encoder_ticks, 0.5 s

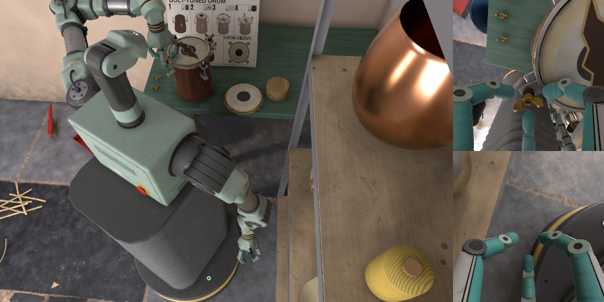R joints 17 20 -108 39 -134 47 117, 88 -314 333, -34 -25 -91, -28 95 -15, 36, tips 0 -26 146, 22 13 147, -22 13 147. L joints 108 58 -100 120 -115 110 8, 411 284 990, 0 1 -100, 95 -31 -1, 44, tips 0 30 132, 26 -15 132, -26 -15 132. Torso joints 337. Base. Camera -223 -482 1839, 42 33 -85, 56 -83 -4
2239,2270,815,2488,518,2580,3377,36,0,-26,146,22,13,147,-22,13,147,3272,2710,914,3416,738,3300,2135,44,0,30,132,26,-15,132,-26,-15,132,337,0,0,2048

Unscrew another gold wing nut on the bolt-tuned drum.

2239,2270,815,2488,518,2580,3377,36,0,-26,147,23,13,147,-22,13,147,3330,2708,838,3420,778,3241,1309,44,0,30,132,26,-15,132,-27,-16,133,337,0,0,2048
